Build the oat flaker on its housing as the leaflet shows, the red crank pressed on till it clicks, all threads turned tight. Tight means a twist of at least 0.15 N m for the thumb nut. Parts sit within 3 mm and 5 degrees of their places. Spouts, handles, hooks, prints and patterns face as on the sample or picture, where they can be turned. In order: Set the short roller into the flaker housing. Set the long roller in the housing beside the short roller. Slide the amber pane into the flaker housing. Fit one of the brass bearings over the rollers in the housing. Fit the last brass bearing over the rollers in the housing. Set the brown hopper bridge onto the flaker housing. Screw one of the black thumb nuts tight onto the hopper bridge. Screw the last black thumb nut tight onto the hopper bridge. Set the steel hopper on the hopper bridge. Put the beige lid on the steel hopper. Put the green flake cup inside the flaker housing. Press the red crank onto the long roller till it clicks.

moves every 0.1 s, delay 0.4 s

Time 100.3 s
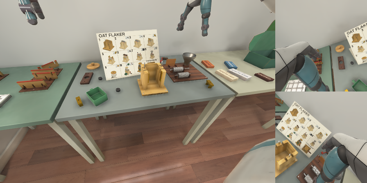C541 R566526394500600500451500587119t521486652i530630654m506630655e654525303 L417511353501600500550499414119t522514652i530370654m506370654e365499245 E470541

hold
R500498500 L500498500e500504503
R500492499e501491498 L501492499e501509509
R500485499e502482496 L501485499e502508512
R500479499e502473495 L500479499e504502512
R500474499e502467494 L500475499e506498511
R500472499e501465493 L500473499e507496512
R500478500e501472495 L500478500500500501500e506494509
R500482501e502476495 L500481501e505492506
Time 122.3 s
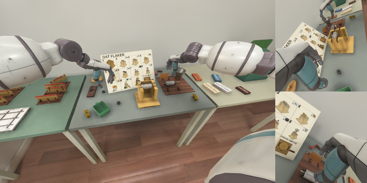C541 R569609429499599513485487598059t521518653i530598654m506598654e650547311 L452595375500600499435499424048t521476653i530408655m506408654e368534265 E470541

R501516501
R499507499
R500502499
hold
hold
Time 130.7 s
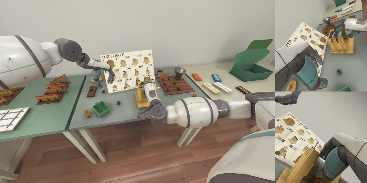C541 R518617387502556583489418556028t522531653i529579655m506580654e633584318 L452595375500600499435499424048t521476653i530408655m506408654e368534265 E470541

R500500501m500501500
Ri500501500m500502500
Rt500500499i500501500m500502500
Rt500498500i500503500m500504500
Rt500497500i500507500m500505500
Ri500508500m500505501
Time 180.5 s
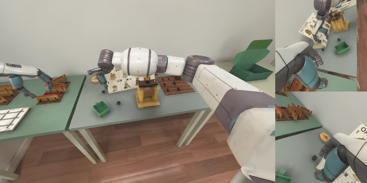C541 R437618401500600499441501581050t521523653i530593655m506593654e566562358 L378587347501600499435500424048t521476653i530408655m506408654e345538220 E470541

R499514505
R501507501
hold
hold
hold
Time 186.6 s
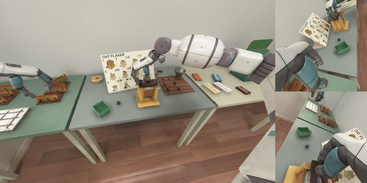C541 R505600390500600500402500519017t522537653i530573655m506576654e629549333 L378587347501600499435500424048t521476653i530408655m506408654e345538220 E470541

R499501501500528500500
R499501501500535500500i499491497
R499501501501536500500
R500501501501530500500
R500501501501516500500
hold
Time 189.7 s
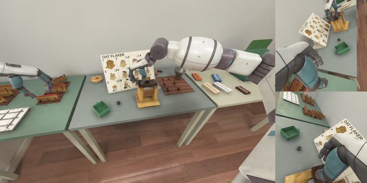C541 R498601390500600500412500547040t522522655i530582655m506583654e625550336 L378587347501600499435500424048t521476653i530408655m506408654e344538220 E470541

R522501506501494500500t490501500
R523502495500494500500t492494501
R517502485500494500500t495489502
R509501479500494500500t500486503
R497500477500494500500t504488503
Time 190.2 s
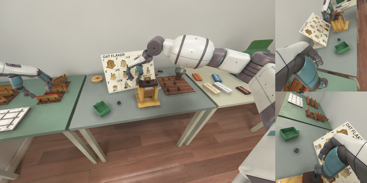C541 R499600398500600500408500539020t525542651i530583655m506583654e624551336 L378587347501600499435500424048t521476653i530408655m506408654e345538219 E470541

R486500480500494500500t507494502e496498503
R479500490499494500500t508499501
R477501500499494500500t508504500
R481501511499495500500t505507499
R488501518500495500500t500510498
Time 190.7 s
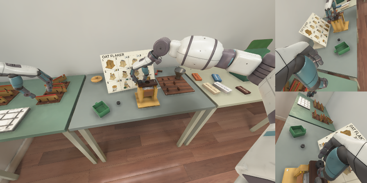C541 R503601390500600501404500529035t515527654i530583655m506583654e628550333 L378587347501600499435500424048t521476653i530408655m506408654e344538220 E470541

R499500521501494501500t495510498
R511500519501494501500t491507499
R520501512500494500500t489500500
R524502502500494500500t491494501
R521502490500494500500t494489502
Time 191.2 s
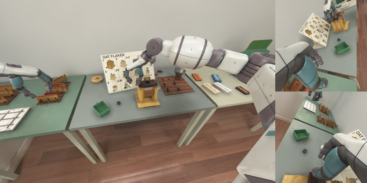C541 R495601393500600500402500520030t531532653i530583655m506583654e620552340 L378587348501600499435500424048t521476653i530408655m506408654e345538220 E470541

R514501480500494500500t499487503
R503500475500494500500t504489503
R493500476499494500500t507494502
R482500484499494500500t507499501e491499507
R476501495500495500500t506502500
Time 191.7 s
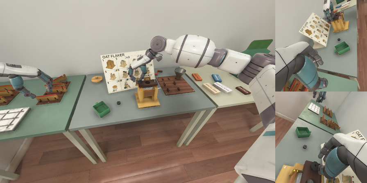C541 R503601394500600500400500509026t514536652i530583655m506583654e625552335 L378588347501600499435500424048t521476653i530408655m506408654e345538219 E470541

R478501508500495500500t504505499
R484501517499494500500t501506499
R494501523500494501500t497509498
R506501525501494501500t491509499
R518502519500494500500t488501500
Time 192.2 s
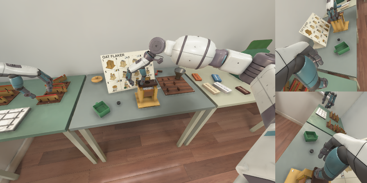C541 R497601386500600500400500499039t524523655i530583655m506583654e620552339 L378587347501600499435500424048t521476653i530408655m506408654e345538220 E470541

R526502509500494500500t490495501
R527501495500494500500t493490501
R522500483500494500500t498490501
R509500476500495500500t501493501
R495500476500495500500t503496501e505496497
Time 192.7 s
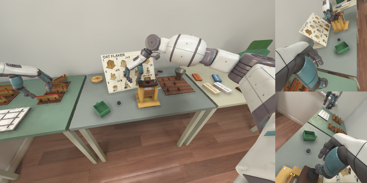C541 R498601395500600500401500489022t521540652i530583655m506583654e618554340 L378588347501600499435500424048t521476653i530408655m506408654e345538219 E470541

R483500482500494500500t503499501
R477500491499494500500t504501500
R476501502499495500500t502506500
R479501513500495500500t500508499
R489500521500494500500t495509499
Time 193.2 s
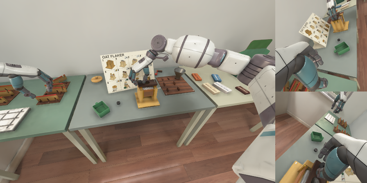C541 R503601386500600501402500479036t518527653i530583655m506583654e622553338 L378587347501600499435500424048t521476653i530408655m506408654e344538220 E470541

R500501526500493501500t489509498
R513503523500493501500t489501499
R523503514500494500500t492497500
R526500500500495500500t496494501
R523499490500495500500t499494501e516495491
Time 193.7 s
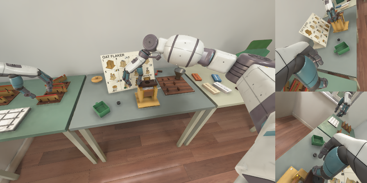C541 R494600389500600500405500469025t527537653i530583655m506583654e612555345 L378587348501600499435500424048t521476653i530408655m506408654e345538220 E470541

R513500490t502495501
R504500496t504498501
Rt504500500
R499500501t503502500
Rt503502500
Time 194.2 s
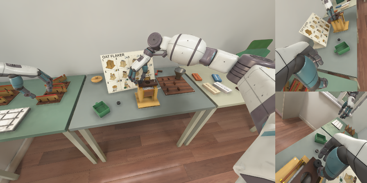C541 R505601391499600500408500460030t516532653i530583655m506583654e617554341 L378587347501600499435500424048t521476653i530408655m506408654e344538220 E470541

Rt502502500
R501500499500498500500t501500500i500497500m500497500
R502501498500495500500i500495500m500495500
Ri500495500
R501501499500500500500i500495500m500495500
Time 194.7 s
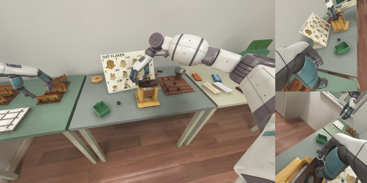C541 R505601391500600500408500460030t521532653i530583655m506583654e617554341 L378587347501600499435500424048t521476653i530408655m506408654e345538219 E470541

R501501500500504500500i500495500m500495500
R500501500500505500500i500499500m500495500
R500501500500505500500m500495500
R500501500500505500500t501502500i500497499m500500499
R500501501500506500500t501511498i500492498m500498498
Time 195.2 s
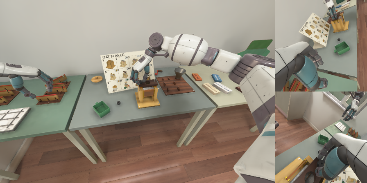C541 R506601390500600500410500457024t521532653i530577655m506577654e618554341 L378587347501600499435500424048t521476653i530408655m506408654e345538220 E470541

R500501500500507501500t502520495i499486496m500494497
R500501500500512501500t503526492i499482493m501492497
R500501500500520500500
R500501501500526500500t504525493i499483494m501491497
R500500501500529501500t506525493e519491487
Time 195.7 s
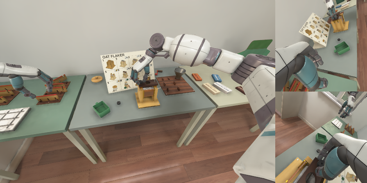C541 R506601390500600500406500467020t521534653i530575655m506574654e620554339 L378587347501600499435500424048t521476653i530408655m506408654e345538220 E470541

R500500501500530501500m500490496
R500501503501531501500
R500501503501532500500
R501501503500532500500
R501501504500532501500t508524493i500489496m500487495
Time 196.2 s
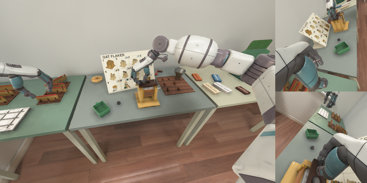C541 R505601390500600499400500507016t519536653i530570654m506575655e628551334 L378587347501600499435500424048t521476653i530408655m506408654e345538220 E470541

R502501504501532500500
R502500503501525500500t510525493
R502500503501513500500
Rt513524493
hold
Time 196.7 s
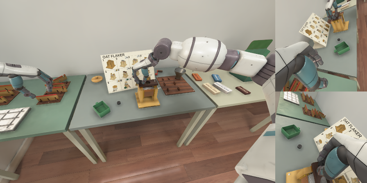C541 R505601390500600499419500559015t516536652i531568654m506575655e631550331 L378587347501600499435500424048t521476653i530408655m506408654e345538220 E470541

Rt515524493
Rt508512497i499496498m501493497
Rt499500500i500499500m500499500
Rt500499500i500501500m500501500
hold
R502501503t501500500i500501500m500501500
Rt501499500i500501500m500501500
Rt501496500i500506500m500506500
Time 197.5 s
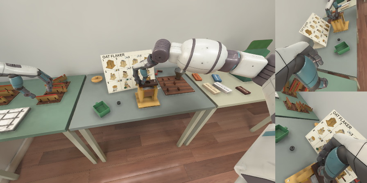C541 R505601390499600500430500571017t513535652i531568654m505576655e631550331 L378587347501600499435500424048t521476653i530408655m506408654e345538220 E470541

Rt505493500i500515500m500509499
Rt507493500i498517500m500509499
Rt508495501m500504500
Rt505499501i499502501m500499501
Rt502502501
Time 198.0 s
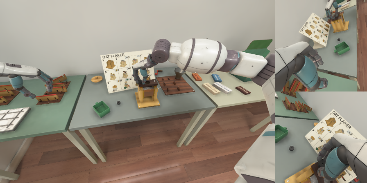C541 R505601390500600500430500572024t514532652i532573654m505581655e631550331 L378587347501600499435500424048t521476653i530408655m506408654e345538220 E470541

Rt500505500i500500501
Rt499503500i500499500m500499500
Rt500513497i500492498m501496498
R500498500t500510498i500493499m501497499e501494500
R500493500t500501500i500502500m500503500e501493500
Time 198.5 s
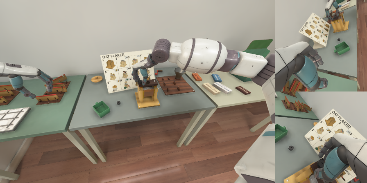C541 R505601391500600500430500572037t522528653i530586655m505585655e631550331 L378587347501600499435500424048t521476653i530408655m506408654e345538220 E470541

R497487499500499500500t499490501i500511501m500509501e498496502
R492486498500497500500t499488501i500513501m500510501
R484494495500494500500m500507500
R474509492500490500500
R465523489499487500500
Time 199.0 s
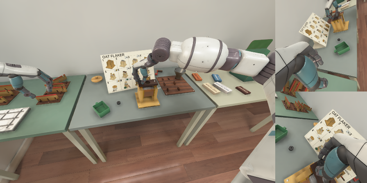C541 R505598390500600500430500571033t522532653i530585654m506586654e631548331 L378587347501600499435500424048t521476653i530408655m506408654e345538220 E470541

R461531487499485500500
R460533487500484500500
R460534487500484500500
R460533486500485501500e471515515
R462534486500485501500e469514514
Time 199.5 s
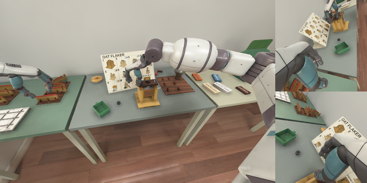C541 R490604386500600499418501557050t521523653i530593655m506593654e621553338 L378587347501600499435500424048t521476653i530408655m506408654e345538219 E470541

R467532489500487500500
R475532492500491500500
R485525495500495501500
R495517498
R499509499501499501500
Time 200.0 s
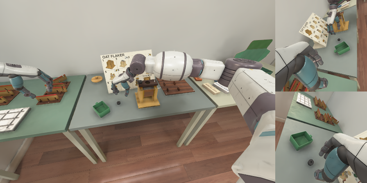C541 R470623379501600499405501532050t521523653i530593655m506593654e605562347 L378587348501600499435500424048t521476653i530408655m506408654e345538220 E470541

R500504500
R500501500500500500500
hold
hold
R501503500t500505500i500496500m500497500
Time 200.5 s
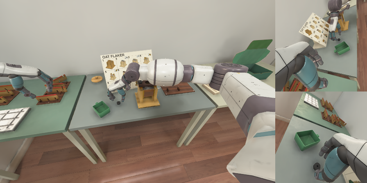C541 R466631378500600500404500527050t521523653i530593655m506593654e601566348 L378587348501600499435500424048t521476653i530408655m506408654e344538220 E470541

R501506500t500506500i500494500m500495500
R501512500t500506500i500494500
R500517500t500505500i500494500m500495500
R500518500t500504500i500494500m500495500
R500514500t500504500i500494500m500495500
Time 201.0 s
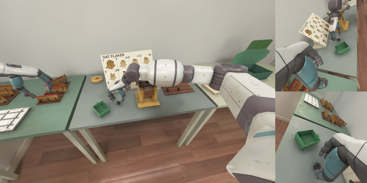C541 R466632378500600500404500527043t521527653i530590655m506591654e601567347 L378587347501600499435500424048t521476653i530408655m506408654e345538220 E470541

R500508500t500504500i500494500m500495500
R500504500t500504500i500494500m500495500
Rt500504500i500494500m500495500
Rt500505500i500493500m500495500
Rt500500499i500498499m500495500
